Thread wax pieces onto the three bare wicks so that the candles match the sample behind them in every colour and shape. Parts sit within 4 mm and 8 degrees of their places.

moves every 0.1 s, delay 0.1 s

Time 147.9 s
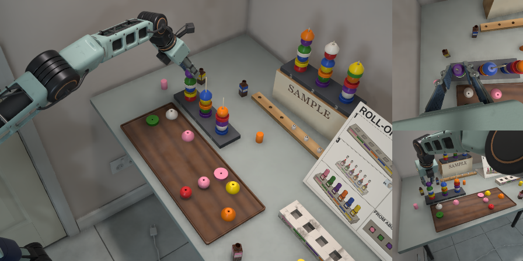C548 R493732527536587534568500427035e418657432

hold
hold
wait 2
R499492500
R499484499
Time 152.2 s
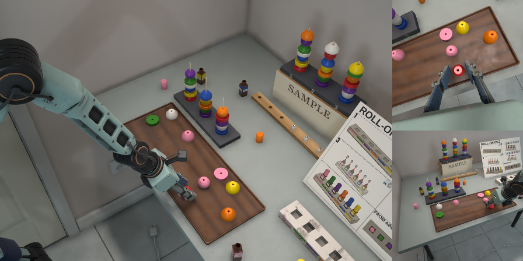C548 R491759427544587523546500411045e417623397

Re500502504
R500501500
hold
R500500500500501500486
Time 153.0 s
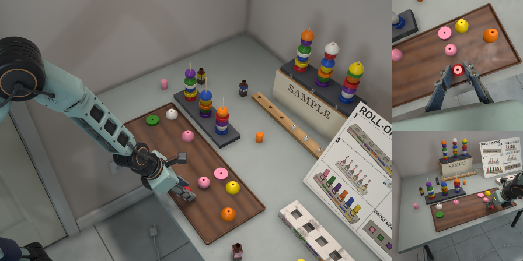C548 R491761426545587522545500411035e417624399

R500492500
R500483501
R500476503
R501473508
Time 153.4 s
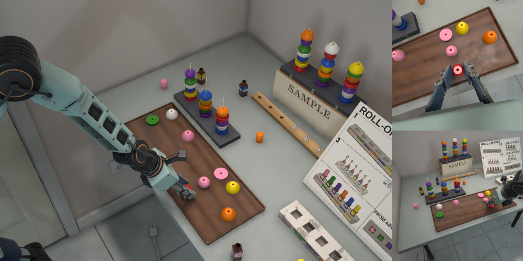C548 R491757427545586522545500411035e416622397

R504471520500499500500
R508470533
R509472542500498500500
R509476544501496500500
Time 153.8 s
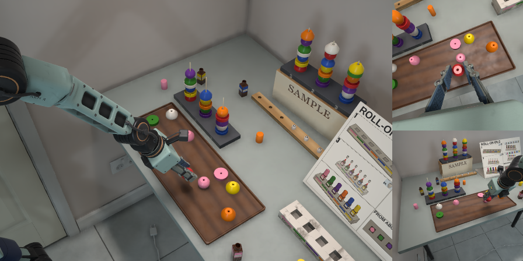C548 R492744435545587523545500411035e413617389

R509477544501496500500
R509477546501496500500
R509478547500495499500
R510478547500495499500
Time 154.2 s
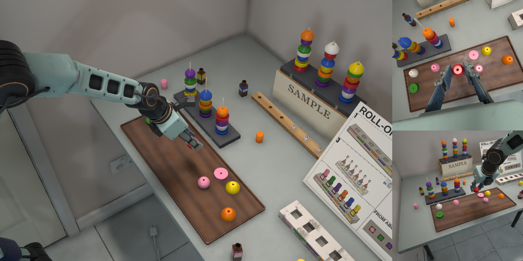C548 R497732457543587526551500414035e416621391

R509478546501495500500
R509478546501495500500
R509478547500496499500
R509478546500496499500
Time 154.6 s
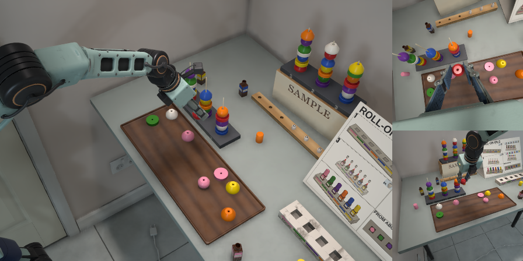C548 R500723475540587529557500418035e419625396

R509478545501497499500
R509480542501498499500
R508483537
R506486529
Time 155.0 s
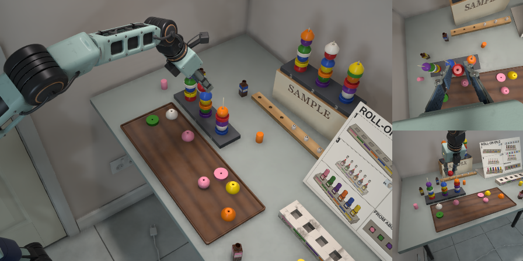C548 R504713497539587530561500421035e422637411

R505488522
R504492516
R502495510
R501497506
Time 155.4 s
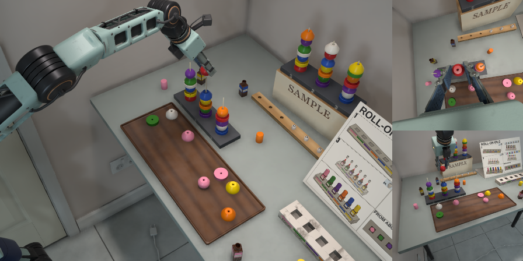C548 R506709505539587531561500421035e422642417

R501498504
hold
hold
hold
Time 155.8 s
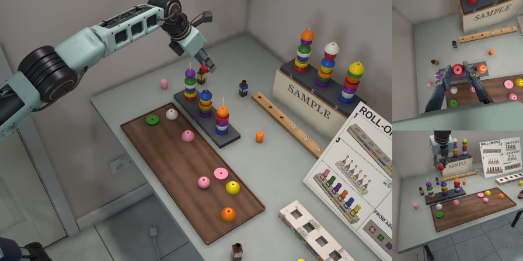C548 R506708507540586531561500421035e422644419

hold
R500506500
R500512500
R500514500500499500500
R500513499
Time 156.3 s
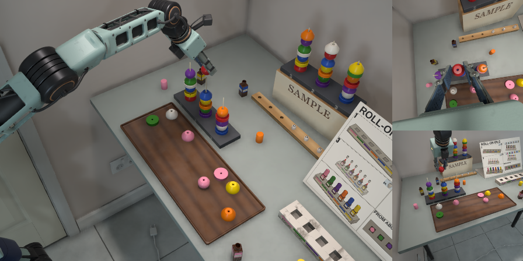C548 R506711507540586531561500421035e422645419

R500510500
R500508500
R499510500
R500515500
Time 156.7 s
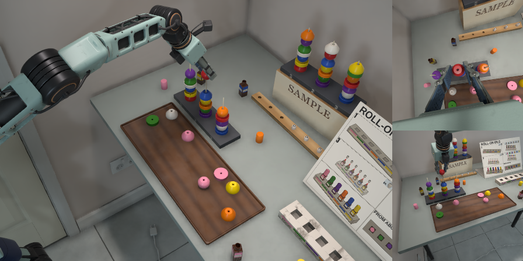C548 R506716507539586531561500421035e423646418

R500521500
R500525500e505509499
R500523500e505509500
R500520500e503507501
